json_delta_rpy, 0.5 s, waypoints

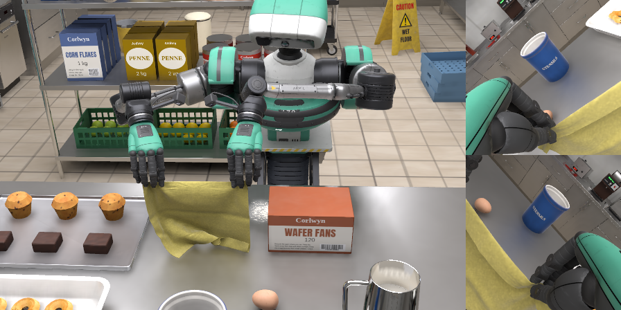R 602 -306 193, 21 7 -98, 91 35 22, 0, tips 16 40 125, 23 52 126, 4 50 126, -13 47 122, -28 49 110. L 603 -120 195, 23 -3 -97, -96 13 -23, 0, tips 15 -40 126, 21 -52 126, 4 -50 126, -13 -47 122, -28 -49 109. Camera 1702 -12 872, -87 -9 -48, -8 100 -4

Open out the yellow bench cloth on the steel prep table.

{"right": {"position": {"x": 82.6, "y": 4.9, "z": 64.4}, "rotation": {"roll": 2.1, "pitch": -6.7, "yaw": -0.5}, "thumb": {"thumb_x": 0.5, "thumb_y": 14.5, "thumb_z": -4.9}, "index": {"index_x": -2.1, "index_y": -9.5, "index_z": -3.1}, "middle": {"middle_x": -0.2, "middle_y": -3.3, "middle_z": -1.5}, "ring": {"ring_x": 0.0, "ring_y": 0.7, "ring_z": 0.0}, "little": {"little_x": 0.1, "little_y": 0.4, "little_z": 0.0}}, "left": {"position": {"x": 79.8, "y": 3.9, "z": 63.7}, "rotation": {"roll": -0.9, "pitch": -6.9, "yaw": 0.1}, "thumb": {"thumb_x": 0.7, "thumb_y": -17.6, "thumb_z": -5.2}, "index": {"index_x": -1.0, "index_y": 11.4, "index_z": -3.7}, "middle": {"middle_x": 0.4, "middle_y": 5.4, "middle_z": -2.4}, "ring": {"ring_x": 0.0, "ring_y": -0.7, "ring_z": 0.0}, "little": {"little_x": 0.1, "little_y": -0.9, "little_z": 0.0}}}
